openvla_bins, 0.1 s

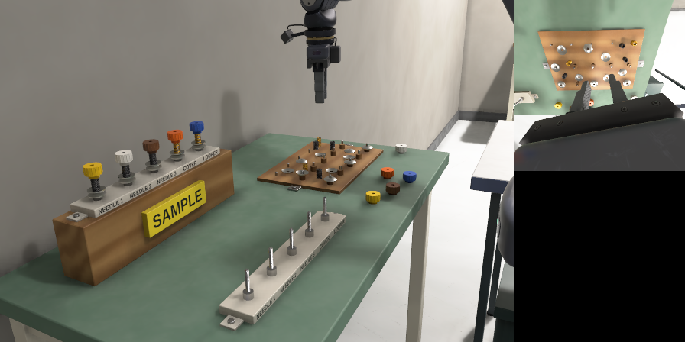R 151 -177 1161, 6 94 35, 25 -35 90, 35. Base. Camera 410, -5 -94 -35

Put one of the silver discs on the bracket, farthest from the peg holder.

128 129 128 128 128 128 82 128 128 128
